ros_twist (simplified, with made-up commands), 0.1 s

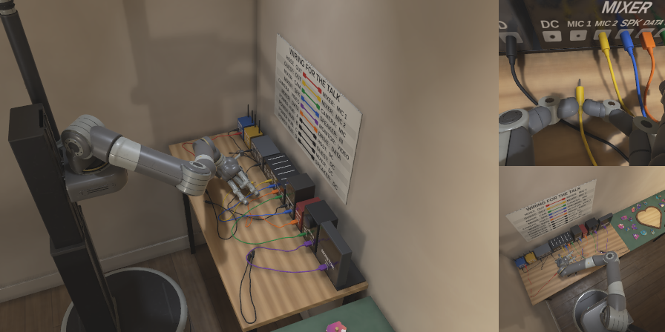R 670 82 16, 63 -19 -75, -19 -98 9, 4, tips 0 -17 159, 30 111 167, 0 11 160, -30 122 160. Base. Camera 155 -1349 1382, 26 72 -64, 94 -35 -1

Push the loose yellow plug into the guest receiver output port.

twist: {linear: {x: -0.017, y: 0.021, z: 0.187}, angular: {x: -0.22, y: 0.02, z: 0.09}}
gripper: {position: 0.000}
thumb: {thumb_x: 0.000, thumb_y: 0.011, thumb_z: -0.009}
index: {index_x: 0.000, index_y: -0.008, index_z: 0.009}
middle: {middle_x: 0.000, middle_y: -0.010, middle_z: -0.010}
ring: {ring_x: 0.000, ring_y: -0.043, ring_z: 0.029}
cmd_vel: {linear: {x: 0.000, y: 0.000}, angular: {z: 0.00}}
